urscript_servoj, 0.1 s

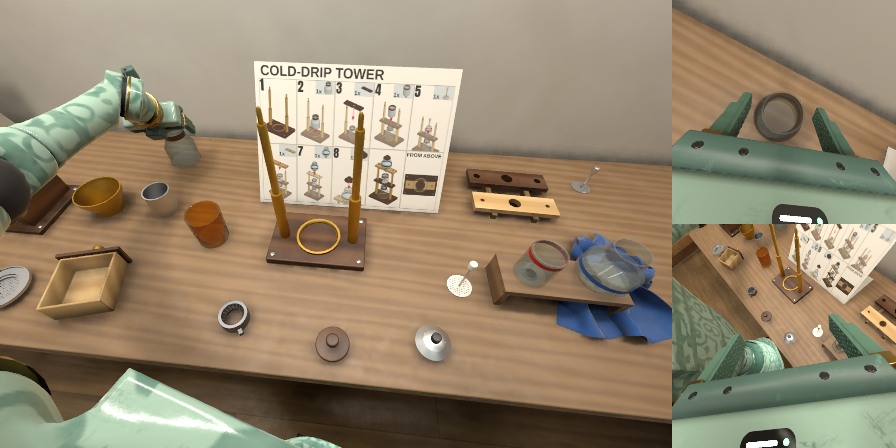R joints 84 67 -31 127 -86 98 -36, 361 -186 1222, 19 72 -67, 97 -26 0, 110. L joints 65 58 -56 52 -137 53 13, 631 641 893, 57 32 -76, 49 -87 1, 80. Torso joints 301. Base. Camera 152 26 1331, 59 22 -78, 35 -94 0
servoj([1.4742, 1.1720, -0.5439, 2.2178, -1.5087, 1.7024, -0.6296]) # right
rq_move(0) # right
servoj([1.1420, 1.0166, -0.9778, 0.9011, -2.3900, 0.9230, 0.2211]) # left
rq_move(70) # left
set_torso([0.301])
set_base([0.000, 0.000, 0.0000])

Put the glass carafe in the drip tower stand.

servoj([1.1442, 1.0155, -0.9782, 0.8991, -2.3899, 0.9246, 0.2188]) # left
rq_move(162) # left
